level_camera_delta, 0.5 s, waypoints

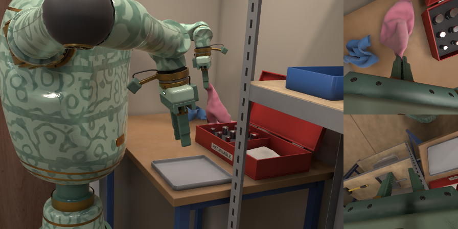R 35 253 786, 19 98 5, -28 0 96, 38. L 153 259 1512, 16 99 -1, -19 2 -98, 2. Base. Camera 449, 1 25 97, 100 -5 0

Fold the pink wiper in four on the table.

L480461471503536512498 B500500500
